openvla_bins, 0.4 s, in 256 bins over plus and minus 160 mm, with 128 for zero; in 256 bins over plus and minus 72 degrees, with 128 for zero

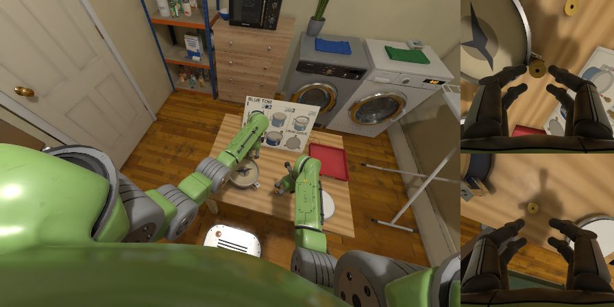R 276 179 766, 0 51 86, 97 -19 12, 37, tips 19 -27 146, 18 27 147, -18 26 147, -18 -27 147. L 121 -4 875, 1 51 86, -8 -86 51, 34, tips 19 25 147, 18 -25 147, -18 -25 147, -18 25 146. Base. Camera 1622, 0 -51 -86

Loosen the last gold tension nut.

128 128 128 128 128 128 75 128 128 128 128 128 128 128 128 128 128 128 128 125 136 123 129 168 195 69 128 128 128 128 128 128 128 128 128 128 128 128 128 128 128
